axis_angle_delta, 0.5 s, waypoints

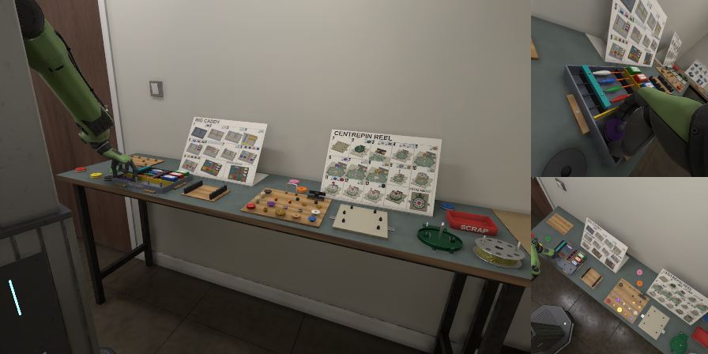R 349 -522 23, 0 0 -100, -70 -72 0, 48, tips 15 15 125, 24 78 125, 6 79 126, -10 44 55. Base. Camera -859 85 455, 55 -77 -32, -81 -59 3

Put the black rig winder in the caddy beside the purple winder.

position: 0.4 -0.4 3.8; rotation: -0.39 0.13 0.91 4.1; gripper: 5.5; thumb: 0.0 -0.5 0.0; index: 0.0 0.4 0.0; middle: 0.0 0.4 0.0; ring: 0.0 -0.2 0.5
